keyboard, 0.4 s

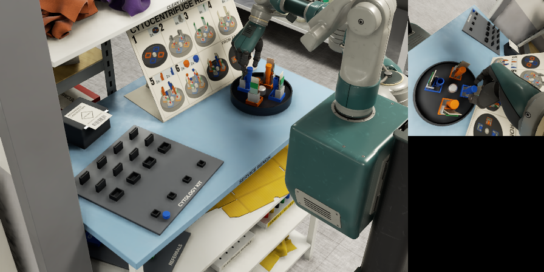R 138 1007 1541, 6 100 6, -69 8 -72, 17, tips 15 24 124, 15 69 126, 7 42 67, -10 41 59, -22 40 53. Base. Camera 1113, 0 64 77, 100 0 0

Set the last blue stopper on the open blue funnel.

> r5 middle 0 -1 0 ring 0 -2 2 little -1 0 1
